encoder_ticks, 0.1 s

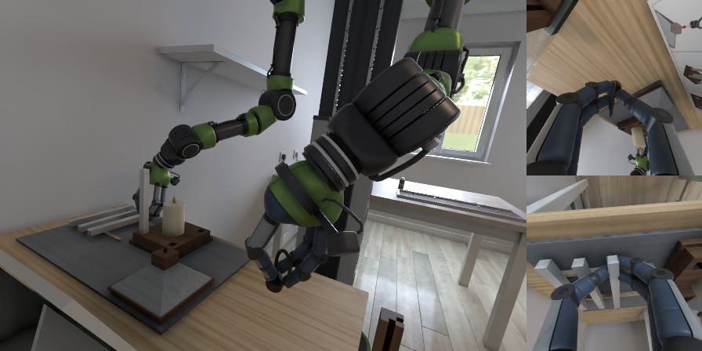R joints 28 -7 79 -37 -42 -90, 436 -425 27, 36 4 -93, -2 100 4, 7, tips 0 -13 144, 12 11 146, -12 11 146. L joints -7 26 54 43 -60 131, 621 57 129, -17 -23 -96, 69 -72 4, 5, tips 0 10 145, 12 -12 148, -12 -11 147. Torso joints 813. Base. Camera 907 157 314, -88 -42 -20, -45 89 11
2364,1969,2950,1630,1568,1028,7,0,-13,144,12,11,146,-12,11,146,1972,2349,2660,2542,1365,3535,5,0,10,145,12,-12,148,-12,-11,147,813,0,0,2048

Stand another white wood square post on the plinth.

2363,1961,2984,1646,1546,1006,0,0,15,128,12,-13,133,-12,-12,134,1972,2350,2659,2542,1365,3535,0,0,-20,126,12,15,133,-12,15,133,813,0,0,2048
